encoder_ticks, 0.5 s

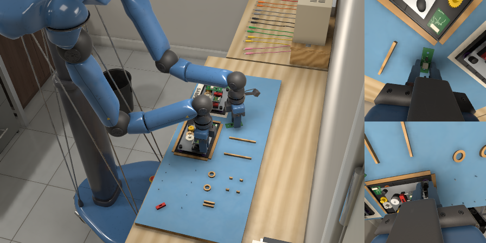R joints -20 7 101 0 -107 20, 449 -80 64, 0 0 -100, 1 -100 0, 18. L joints -12 17 81 0 -98 -141, 532 116 33, 1 0 -100, -45 89 0, 26. Torso joints 720. Base. Camera 821 -1246 1400, -26 67 -70, 95 30 -7
1818,2123,3195,2048,828,2271,18,1906,2242,2971,2048,935,446,26,720,0,0,2048

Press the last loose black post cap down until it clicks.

1818,2122,3195,2048,828,2271,0,1906,2242,2971,2047,935,446,26,720,0,0,2048
